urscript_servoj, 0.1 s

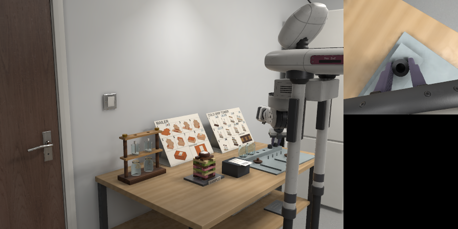R joints 44 83 101 40 103 60 135, 601 -685 833, 28 -29 -91, -72 -70 0, 31. Torso joints 682. Base. Camera -399 1370 1419, 69 -70 -17, -71 -70 -1
servoj([0.7699, 1.4501, 1.7640, 0.7052, 1.7974, 1.0411, 2.3505])
rq_move(183)
set_torso([0.682])
set_base([0.000, 0.000, 0.0000])

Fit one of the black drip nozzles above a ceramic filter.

servoj([0.7641, 1.4599, 1.7617, 0.7173, 1.7943, 1.0507, 2.3479])
rq_move(255)
set_base([0.000, 0.000, -0.0001])
